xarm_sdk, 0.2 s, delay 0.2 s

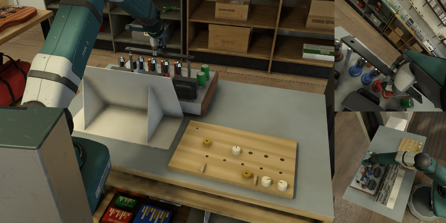R 739 -126 183, 0 1 -100, 98 -22 0, 10, tips 17 29 106, 18 64 108, 7 45 63. Base. Camera -436 -345 767, 80 13 -59, 14 -99 -3
arm.set_servo_cartesian([738.8, -125.9, 183.1, -179.9, -0.5, 77.5])
arm.set_gripper_position(90)
arm.move_thumb(17.3, 29.1, 106.4)
arm.move_index(17.6, 63.9, 107.8)
arm.move_middle(6.6, 44.7, 62.6)
base.move(0.0, 0.0, 0.0)

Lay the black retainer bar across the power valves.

arm.set_servo_cartesian([739.3, -126.1, 178.1, -179.9, -0.6, 77.6])
arm.set_gripper_position(0)
arm.move_thumb(17.4, 34.6, 103.8)
arm.move_index(18.7, 56.1, 104.3)
arm.move_middle(6.6, 44.7, 62.5)
